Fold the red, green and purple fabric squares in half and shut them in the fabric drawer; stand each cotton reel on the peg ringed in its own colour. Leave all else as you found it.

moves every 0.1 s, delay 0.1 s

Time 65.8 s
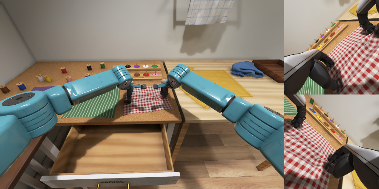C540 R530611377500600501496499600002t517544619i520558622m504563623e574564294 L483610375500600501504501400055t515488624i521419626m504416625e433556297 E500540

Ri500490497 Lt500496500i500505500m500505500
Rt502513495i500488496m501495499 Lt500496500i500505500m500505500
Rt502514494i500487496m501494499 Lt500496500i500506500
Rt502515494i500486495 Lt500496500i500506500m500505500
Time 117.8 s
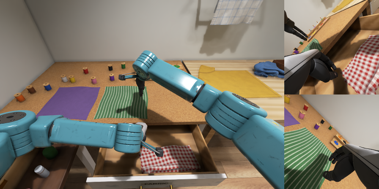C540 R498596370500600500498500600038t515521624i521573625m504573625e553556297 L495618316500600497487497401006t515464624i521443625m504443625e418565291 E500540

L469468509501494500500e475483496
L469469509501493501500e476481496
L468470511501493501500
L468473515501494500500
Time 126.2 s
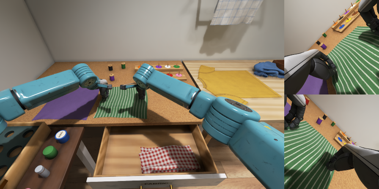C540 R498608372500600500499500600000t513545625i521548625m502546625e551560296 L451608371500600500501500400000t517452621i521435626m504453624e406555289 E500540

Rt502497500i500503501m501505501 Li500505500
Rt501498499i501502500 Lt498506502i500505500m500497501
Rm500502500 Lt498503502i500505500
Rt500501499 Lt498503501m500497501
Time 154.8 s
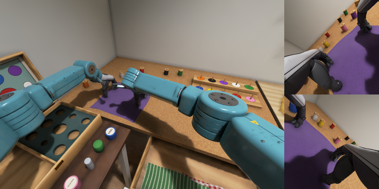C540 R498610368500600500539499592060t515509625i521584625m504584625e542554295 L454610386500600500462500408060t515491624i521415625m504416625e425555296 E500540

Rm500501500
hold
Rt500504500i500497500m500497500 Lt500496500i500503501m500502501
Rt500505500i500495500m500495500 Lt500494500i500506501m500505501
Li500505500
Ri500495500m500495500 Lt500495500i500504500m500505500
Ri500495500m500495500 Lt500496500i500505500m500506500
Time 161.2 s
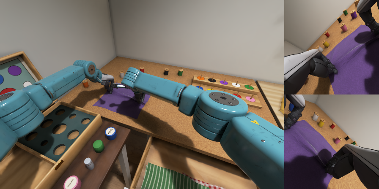C540 R498609368500600500539500592000t515533624i521544623m506543623e543554295 L454609386500600500462500408000t511444619i521457623m504431623e424555295 E500540

R500490500 L500489500
R500490500 L501490500
R499492500 L501492500
R499495500 L500495500
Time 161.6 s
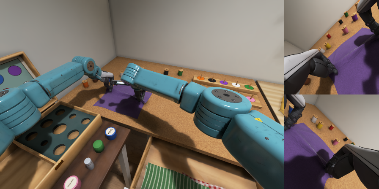C540 R498605368500600500539500592000t515533624i521544623m506543623e543552296 L455605386500600500462500408000t511443619i521458623m504431623e423553296 E500540

R499498500 L500497500
R500499500
hold
hold
hold
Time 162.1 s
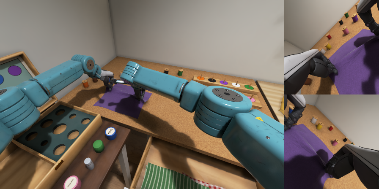C540 R498605368500600500539500592000t515533624i521544623m506543623e543552296 L455605386500600500462500408000t511443619i521458623m504431623e423553296 E500540

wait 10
R500495500 L500495499
R500490499 L500490499
R501483498 L500483498
R501478498e505486503 L500478497
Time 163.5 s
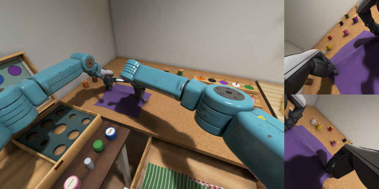C540 R498601368500600500538500592000t515533624i521544623m506543623e544550296 L455601385500600500462500408000t511443619i521458623m504431623e421551295 E500540

R501476498e504484503 L500476497
R501477497 L500477497
R501477497 L500477497e495485500
R501477497 L500477496
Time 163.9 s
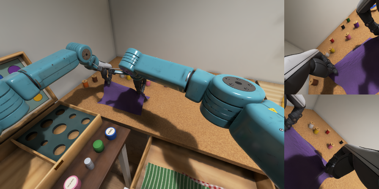C540 R498591367500600500539500592000t515533624i521544623m506543623e546544297 L455591384500600500462500408000t511443619i521458623m504431623e418546295 E500540

R501477496 L501477494
R503478494 L502478492
R505478490499498500500 L503479488500499500500
R506479486499497500500 L505479482500497500500
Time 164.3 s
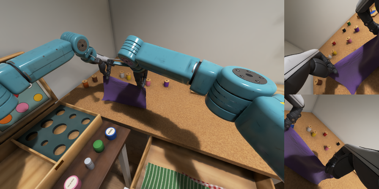C540 R499581364500600500537500593000t515533624i521544623m506543623e550540298 L456581380500600500462500407000t511443619i521458623m504431623e414542294 E500540

R507482483500497500500 L505481478500496500500
R508484482500496500500 L506484476499496500500
R508485481500496499500 L506485475499496500500
R508486481499496500500 L506486475500497500500
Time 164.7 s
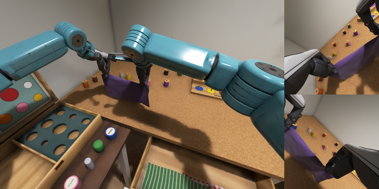C540 R502574356500600501532499595000t515533624i521544623m506543623e559537299 L458574370500600500468500405000t511443619i521458622m504431623e406539291 E500540

R507489485499497500500e515493500 L505488480500497500500
R505492489 L504491486e493492496
R503496494 L502496493499499500500
R501498498500499500500
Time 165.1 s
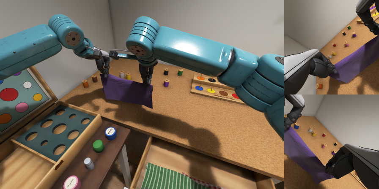C540 R505570351500600500530500595000t515533624i521544623m506543623e564535298 L460570364500600500471500404000t511443619i521458622m504431623e403536289 E500540

L500500500
hold
B500500499
B497500492
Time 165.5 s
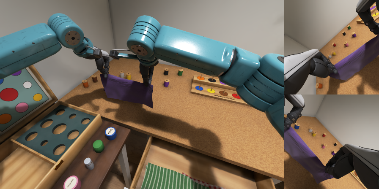C540 R505569351500600500529500596000t515533624i521544623m506543623e564535298 L460570364500600500471500404000t511443619i521458622m504431623e403536289 E500540

B493501478
B488501463
B483502449
B479503439
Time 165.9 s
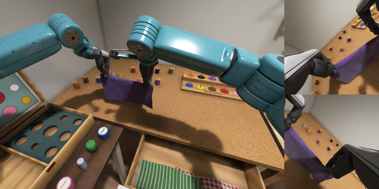C540 R505570351500600500529500596000t515533624i521544623m506543623e564535298 L460570364500600500471500404000t511443619i521458622m504431623e403536289 E500540

B478503434
B478503434
B480503437
B483502445
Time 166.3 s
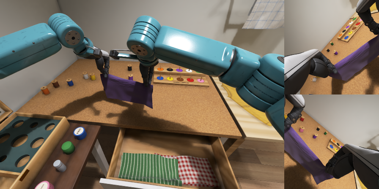C540 R505570351500600500529500596000t515533624i521544624m506543623e564535298 L460570364500600500471500404000t511443619i521458622m504431623e403536289 E500540

B486501457
B491501472
B496501488
hold
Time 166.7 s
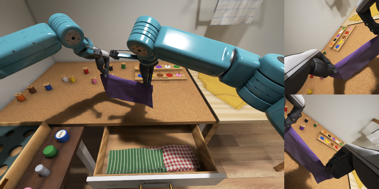C540 R505569351500600500529500596000t515533624i521544624m506543623e564535299 L460569364500600500471500404000t511443619i521458622m504431623e403536289 E500540

R499501501
hold
hold
hold
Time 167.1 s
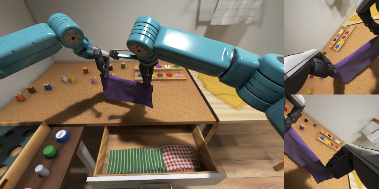C540 R505570351500600500529500596000t515533624i521544624m506543623e564535298 L460570364500600500471500404000t511443619i521458622m504431623e403536289 E500540

hold
hold
hold
hold
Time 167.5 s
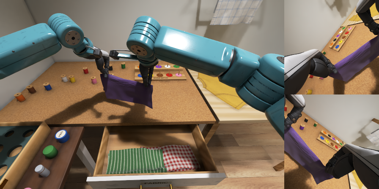C540 R505570351500600500529500596000t515533624i521544624m506543623e564535298 L460570364500600500471500404000t511443619i521458622m504431623e403536289 E500540

hold
R502500497500499500500 L502500495500499500500
R505501493500497500500 L505501488501497500500
R508502489501496500500 L507501482501495500500
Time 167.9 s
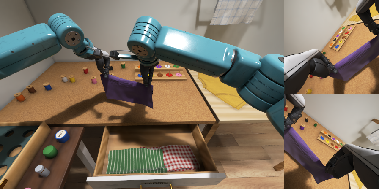C540 R506570350500600500527500596000t515533624i521544624m506543623e566535298 L461570361500600501473501404000t511443619i521458622m504431623e402536288 E500540

R511502487501495500500 L509501477501494500500
R511502486501494500500 L510502475501494500500
R511502486501493500500 L511502474500494500500
R511502486501494500500 L510502474500494500500
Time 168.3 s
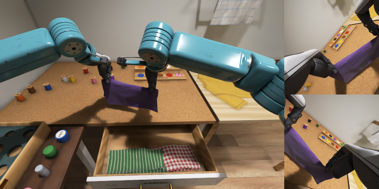C540 R510571344500600503518497598000t515533624i521544624m506543623e575537297 L465570351500600502482502402000t511443619i521458622m504431623e399536287 E500540

R511502486500494499500 L510502475501494500500
R511502486500494499500 L510502475501494500500e499495499
R511502486500494500500 L510502475500494500500
R512503486501494500500 L511501475500494500500
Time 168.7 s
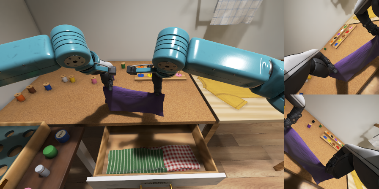C540 R515572338500600504509496599000t515533624i521544624m506543623e583539295 L469571340500600504491504400000t511443619i521458622m504431623e399535286 E500540

R511503486501494500500 L511502475501494500500
R510504486501493500500 L510504475501494500500
R509507488501493500500 L509507477501494500500
R507515491502496500500e514506494 L507514483502496500500
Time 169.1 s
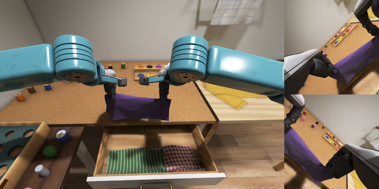C540 R519574332500600506499494600000t515533624i521544624m506543623e591541292 L473573330500600506500506400000t511443618i521458622m504431623e402535288 E500540

R505522494503499500500 L505521490503498500500
R502526496504500500500 L502525495504499500500
R501528498505500500500 L500526498504500500500e498513499
R500528499505500500500 L500527499504500500500e499513499
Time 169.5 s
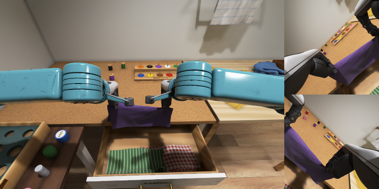C540 R521584331500599512498488599000t515533624i521544623m506543623e594546290 L475583327500599511502511401000t511443618i521458622m504431623e402540288 E500540

R500527499504500500500 L500527499505500500500e499514499
R500527500504500500500 L500527499505501500500
R500527499505500500500 L500526499504500500500
R500526499505500500500 L500524500504500500500
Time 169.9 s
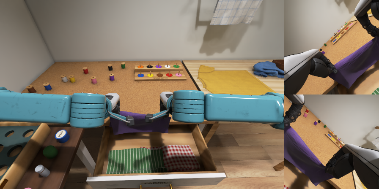C540 R521596331500598518498482598000t515533624i521544623m506543623e595553289 L475594327500598518502518402000t511443618i521458622m504431623e402547288 E500540

R500523500504500500500 L500522500504500500500
R500520500503500500500 L500519500504500500500
R500518499503500500500e500508498 L500517499503500500500
R500516499503500500500 L500516498503500500500
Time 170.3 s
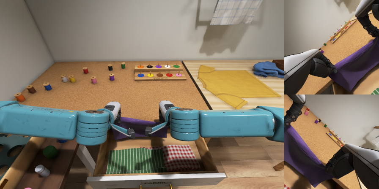C540 R521605331500597523498477597000t515533624i521544623m506543623e595559288 L475603327499597523502523403000t511443618i521458622m504431623e402553287 E500540

R500515499503500500500 L500515497503500500500
R500513498 L500513496e501506499
R500511497 L500512494e501504500
R500509496 L500511494
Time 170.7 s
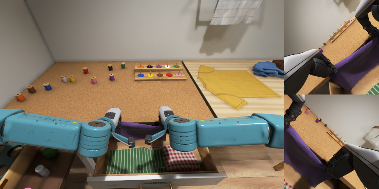C540 R521610330500597526498474597000t515533624i521544623m506543623e594562287 L475609326499597526502526403000t511443618i521458622m504431623e403556287 E500540

R500509494 L500512495
R500508492 L500513496
R500507491 L500513497
R500505492 L500510499
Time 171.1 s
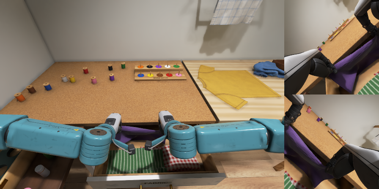C540 R521614327500597526498474597000t515533624i521544623m506543623e594565286 L475614324499597526502526403000t511443618i521458622m504431623e403559286 E500540

R500504494 L500507500
R500502497
L500501500
hold
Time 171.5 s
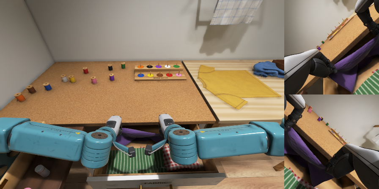C540 R521615325500597526498474597000t515533624i521544623m506543623e594565286 L475616324499597526502526403000t511443618i521458622m504431623e403561286 E500540

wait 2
R500499500 L500497500
R500497501 L500493499499500500500
R499495502499500500500 L500488499
R499494503 L500485500499500500500e499489502
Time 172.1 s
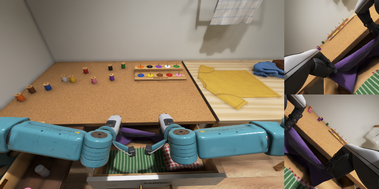C540 R521614325500597526498474597000t515533624i521544623m506543623e594565286 L475614323500597525502525403000t511443618i521458622m504431623e403559286 E500540

R499494503498500500500 L500484500498500500500e500487503
R499494503 L500484499
R499496501498500500500 L500486497498500500500
R499497499498500500500 L499489495497500500500
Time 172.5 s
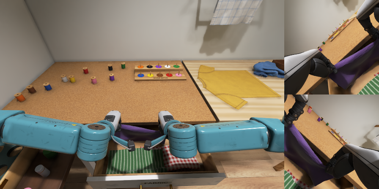C540 R520612326500597523498477597000t515533624i521544623m506543623e594563287 L475607323500597523502523403000t511443618i521458622m504431623e402555287 E500540

R500500496497500500500 L499495492497500500500
R500503494496500500500e500497501 L500500489497500500500
R501505493496500500500 L500504488497500500500
R500504492 L500505488497500500500
